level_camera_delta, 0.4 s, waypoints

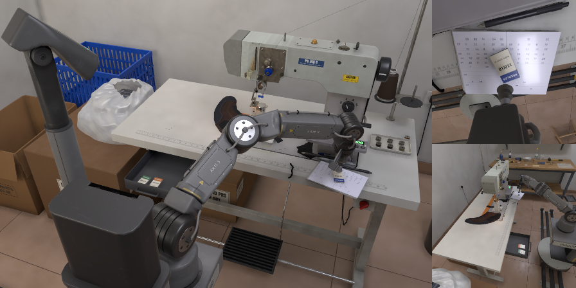R 417 849 1030, 5 99 15, 94 0 -35, 40. Base. Camera 1007, 0 58 81, 100 1 0

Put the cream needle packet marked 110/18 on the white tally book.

R438457449500500500500 B500500500
